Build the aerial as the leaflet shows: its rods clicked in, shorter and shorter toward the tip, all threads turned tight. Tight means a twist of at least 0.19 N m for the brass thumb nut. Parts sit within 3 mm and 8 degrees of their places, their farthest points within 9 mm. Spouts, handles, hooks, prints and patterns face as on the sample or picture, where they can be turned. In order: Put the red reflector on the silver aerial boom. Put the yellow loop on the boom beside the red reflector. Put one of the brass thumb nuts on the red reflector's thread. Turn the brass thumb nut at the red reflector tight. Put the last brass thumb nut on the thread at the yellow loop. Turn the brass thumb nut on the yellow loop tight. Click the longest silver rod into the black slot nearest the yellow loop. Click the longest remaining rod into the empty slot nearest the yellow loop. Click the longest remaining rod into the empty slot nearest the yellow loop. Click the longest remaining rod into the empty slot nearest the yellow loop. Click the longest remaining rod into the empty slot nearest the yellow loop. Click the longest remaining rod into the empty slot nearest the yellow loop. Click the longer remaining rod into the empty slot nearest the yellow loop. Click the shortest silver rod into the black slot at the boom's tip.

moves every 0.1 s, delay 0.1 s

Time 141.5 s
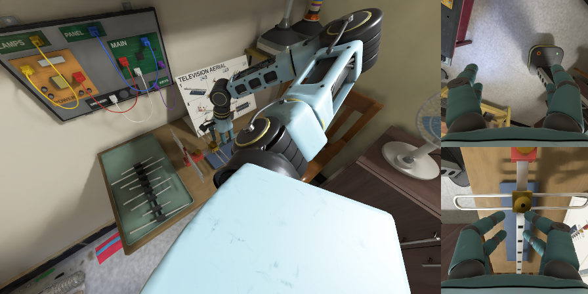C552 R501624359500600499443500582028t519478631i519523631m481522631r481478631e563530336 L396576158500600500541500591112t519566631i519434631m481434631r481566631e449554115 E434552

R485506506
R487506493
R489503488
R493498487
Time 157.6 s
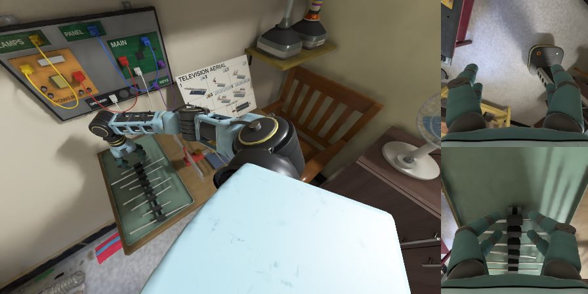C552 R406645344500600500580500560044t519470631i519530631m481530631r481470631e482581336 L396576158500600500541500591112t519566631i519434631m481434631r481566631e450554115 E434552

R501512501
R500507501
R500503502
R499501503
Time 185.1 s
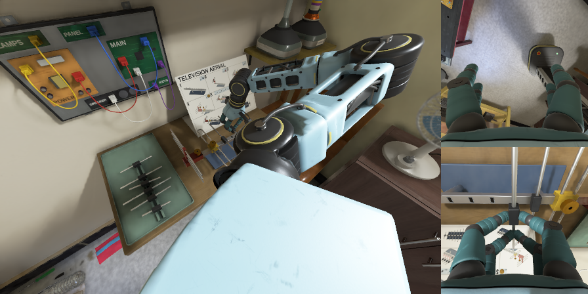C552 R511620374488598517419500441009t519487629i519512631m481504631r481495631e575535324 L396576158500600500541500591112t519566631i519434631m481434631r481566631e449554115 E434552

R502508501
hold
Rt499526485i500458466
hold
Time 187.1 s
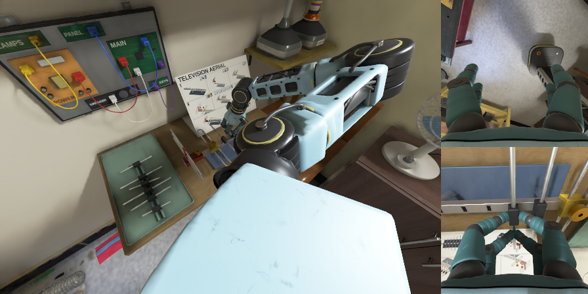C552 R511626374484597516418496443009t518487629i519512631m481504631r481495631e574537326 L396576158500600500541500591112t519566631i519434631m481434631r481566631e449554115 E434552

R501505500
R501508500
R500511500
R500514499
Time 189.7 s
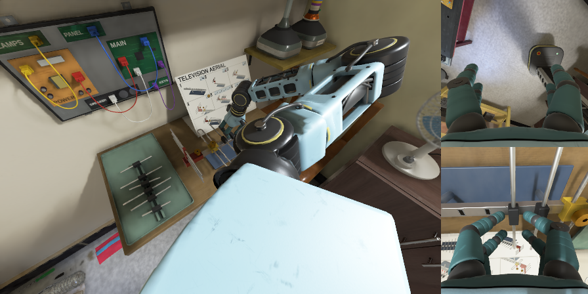C552 R511629374484598516418496443027t518478631i519521631m481521631r481479631e574537327 L396576158500600500541500591112t519566631i519434631m481434631r481566631e449554115 E434552

hold
R500495500
R500488500
R500475499500501500500e506497490
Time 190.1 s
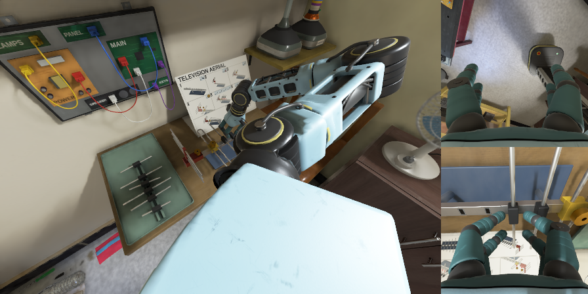C552 R511628374484598516418496443027t518478631i519521631m481521631r481479631e574537327 L396576158500600500541500591112t519566631i519434631m481434631r481566631e449554115 E434552

R498464498500502500500e508497487
R490454492499506500500e507496488
R481450485498511500500e501495495
R467452476497518499500e496497506
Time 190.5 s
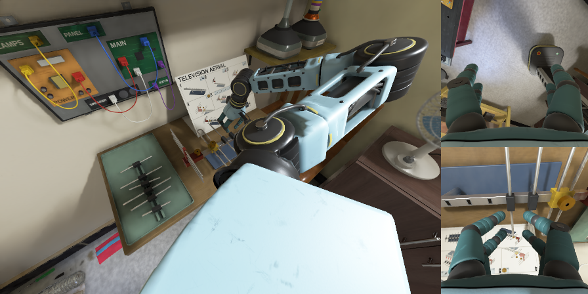C552 R509617373485598516416496446027t518478631i519521631m481521631r481479631e576536323 L396576158500600500541500591112t519566631i519434631m481434631r481566631e449554115 E434552

R456457468496524498500
R448465462496528498500
R444473459496531498500
R442481457496532498500
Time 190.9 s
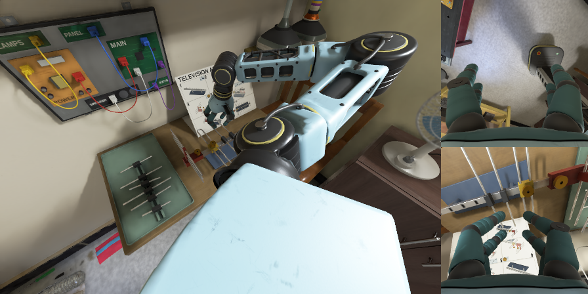C552 R496603364491598516405496468027t518478631i519521631m481521631r481479631e573535327 L396576158500600500541500591112t519566631i519434631m481434631r481566631e449554115 E434552

R441487457497533499500
R440493456498534499500
R439498456498534499500
R440503455499534499500
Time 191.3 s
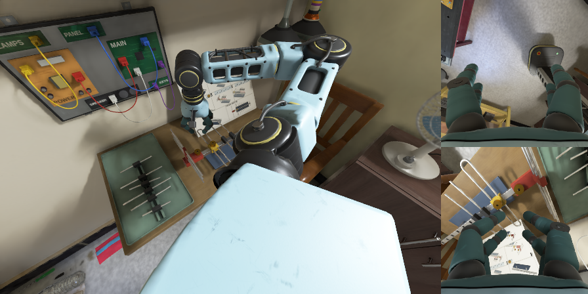C552 R478599350499599514400498504027t518478631i519521631m481521631r481479631e557541344 L396576158500600500541500591112t519566631i519434631m481434631r481566631e449554115 E434552

R440507455500534498500
R441512455501534498500e406547517
R441517456501533498500
R442523456502532499500e414531495
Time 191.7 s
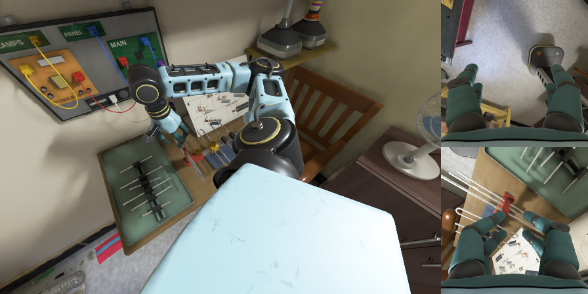C552 R459602337507599513408501540027t518478631i519521631m481521631r481479631e530557355 L396576158500600500541500591112t519566631i519434631m481434631r481566631e449554115 E434552

R444530457502531499500e420519488
R447539459503530499500e428514483
R452547463503527499500e437517478
R460555469503523499500e450521477
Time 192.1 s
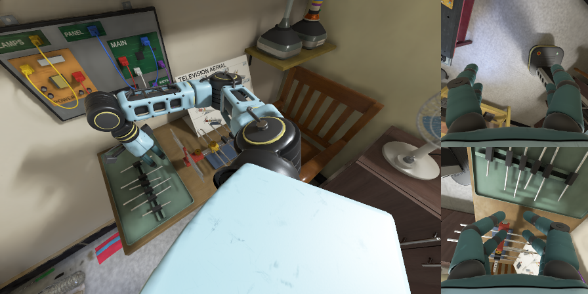C552 R441612324514598512427502568027t518478631i519521631m481521631r481479631e504565353 L396576158500600500541500591112t519566631i519434631m481434631r481566631e450554115 E434552

R469558476503518500500
R479555484502512501500
R488547491501507501500
R495537496500504501500
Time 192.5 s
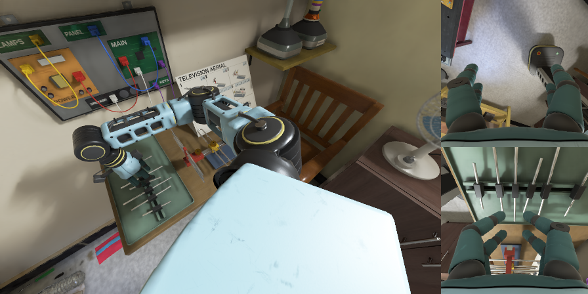C552 R431628317518598512441501581027t518478631i519521631m481521631r481479631e490572346 L396576158500600500541500591112t519566631i519434631m481434631r481566631e450554115 E434552

R499527499
R500517500
R501508500
R501503500
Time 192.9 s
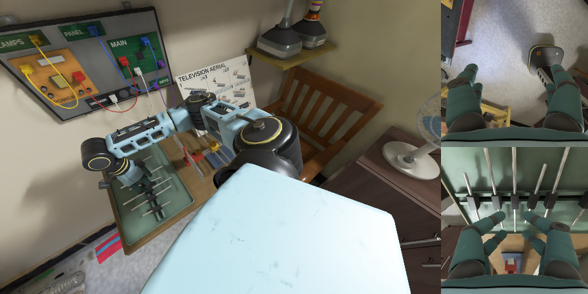C552 R430637316518598511443501582027t518478631i519521631m481521631r481479631e488575344 L396576158500600500541500591112t519566631i519434631m481434631r481566631e450554115 E434552

hold
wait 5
R502499501
hold
hold
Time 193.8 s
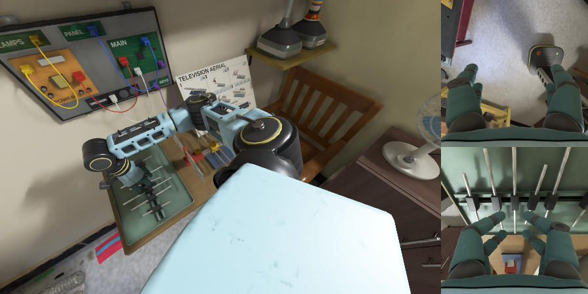C552 R430637316518598511443501582027t518478631i519521631m481521631r481479631e489576344 L396576158500600500541500591112t519566631i519434631m481434631r481566631e450554115 E434552

hold
R501504501t500501500m500499500r500501500
R501509501t500506498i500491498m500490497r500510497
R501517501500499501500t500503500i500497500m500497500r500503500
R501523501t500508498i500488497m500488496r500512496
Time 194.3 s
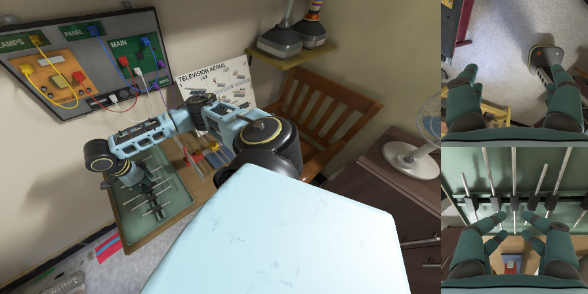C552 R430639317518598511443501582021t518481630i519518630m481517630r481482630e489576344 L396576158500600500541500591112t519566631i519434631m481434631r481566631e450554115 E434552

R501524501t500499501i500501501m500501501r500499501
R502523501m500503501r500497501
R502517500i500505502
R501512500i500503501
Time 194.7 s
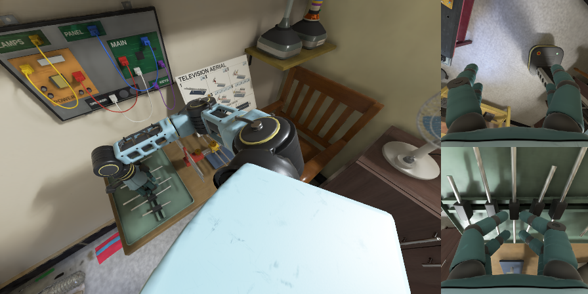C552 R430646317517598511442501582018t518482631i519516631m481516630r481484631e489579343 L396576158500600500541500591112t519566631i519434631m481434631r481566631e450554115 E434552

R501507500
hold
hold
hold
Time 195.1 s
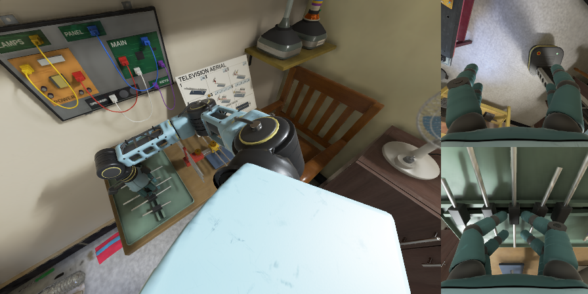C552 R430649317517598511442500582020t518481631i519518631m481518631r481482631e489580342 L396576158500600500541500591112t519566631i519434631m481434631r481566631e450554115 E434552

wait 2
Rt500505500i500495500m500495500r500505500
hold
Rt500505500i500495500r500505500
Rt500501500m500495500r500505500
Ri500500499m500495500r500505500
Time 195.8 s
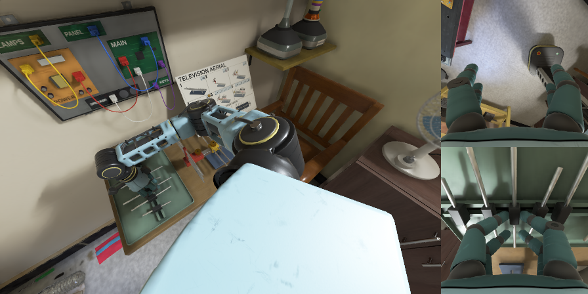C552 R430649317517598511442500582014t518485631i519515631m481514631r481486631e489580342 L396576158500600500541500591112t519566631i519434631m481434631r481566631e450554115 E434552

Rm500495500r500505500
Rm500495500r500505500
Rm500495500r500505500
R501500500m500495500r500505500
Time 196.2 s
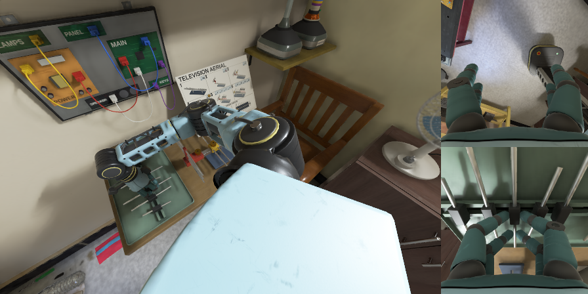C552 R430649317517598512442500582015t518485631i519516631m481509631r481491631e489580342 L396576158500600500541500591112t519566631i519434631m481434631r481566631e450554115 E434552

Rt500512495i500483493m500485492r500516492
Rt500523488i500467482m500470479r500530479
Rt500530481i500458469m500461465r500539464
Rr500538465
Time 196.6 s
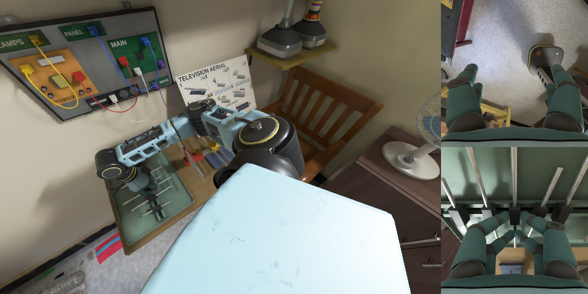C552 R430649317517598512442500582010t518487630i519514630m481505630r481495631e489580342 L396576158500600500541500591112t519566631i519434631m481434631r481566631e450554115 E434552

Rt500528483r500538466
Ri500458469
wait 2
R501493501
R502486501
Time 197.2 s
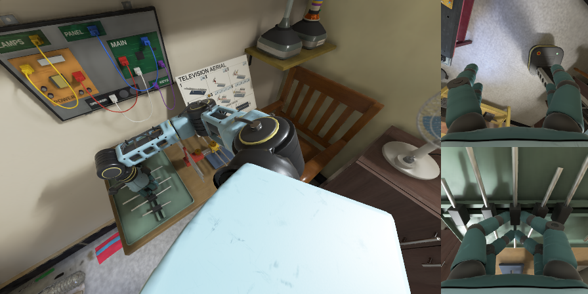C552 R430649317517598512442500582009t518489629i519514630m481505630r481496630e489580342 L396576158500600500541500591112t519566631i519434631m481434631r481566631e450554115 E434552

R502472501e500487506
R504458502
R508442506500498500500
R514430510500496500500
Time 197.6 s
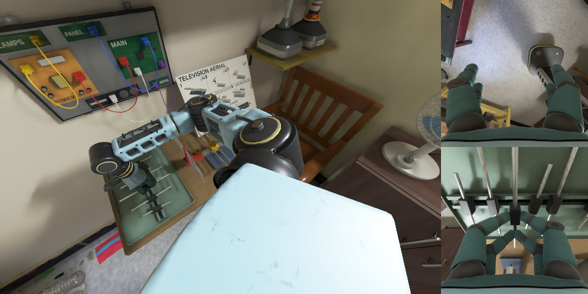C552 R431640317517598511442500582009t518489629i519514630m481505630r481496630e490577344 L396576158500600500541500591112t519566631i519434631m481434631r481566631e450554115 E434552

R523424516499493500500
R531423522499489500500e530462523
R541428529499484500500e542459524
R549436534498480500500e554461522
